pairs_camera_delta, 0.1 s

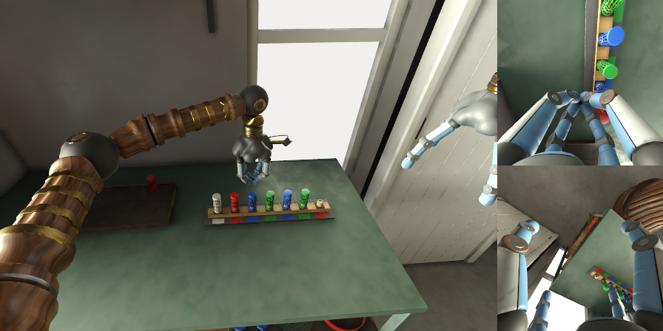R 497 -1 574, 0 80 61, -99 -6 8, 195, tips 0 -110 179, 109 0 179, 0 109 179, -109 0 179. L 13 44 834, 0 80 61, 76 40 -52, 7, tips 0 13 179, 12 0 179, 0 -13 179, -14 0 178. Base. Camera 663, 0 -79 -61

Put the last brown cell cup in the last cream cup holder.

R: position x=+0 y=+2 z=+1 thumb thumb_x=+0 thumb_y=+0 thumb_z=+0 middle middle_x=+0 middle_y=+0 middle_z=+0 ring ring_x=+0 ring_y=+0 ring_z=+0 | L: position x=+51 y=-1 z=-12 rotation rx=+0.1 ry=+0.1 rz=-0.1 grip=-7 thumb thumb_x=+0 thumb_y=-8 thumb_z=-4 index index_x=-12 index_y=+0 index_z=-7 middle middle_x=+0 middle_y=+12 middle_z=-7 ring ring_x=+11 ring_y=+0 ring_z=-7 | base forward=+0 left=+0 turn_left=+0.0
